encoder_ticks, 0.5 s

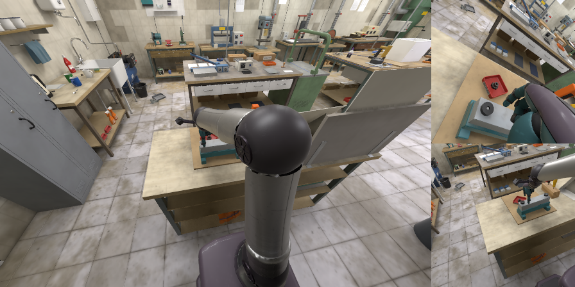R joints -18 17 -5 99 -26 33 44, 580 88 207, 0 1 -100, 97 -22 0, 48, tips 15 4 124, 15 89 125, 7 43 74, -10 40 66, -21 39 59. Torso joints 678. Base. Camera 23 139 708, 71 -14 -69, -19 -98 0
1847,2239,1989,3177,1756,2420,2550,48,15,4,124,15,89,125,7,43,74,-10,40,66,-21,39,59,678,0,0,2048

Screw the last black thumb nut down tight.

1707,2101,1921,3246,1621,2672,2915,48,15,4,124,15,90,125,7,43,74,-10,40,65,-21,39,59,678,0,0,2048
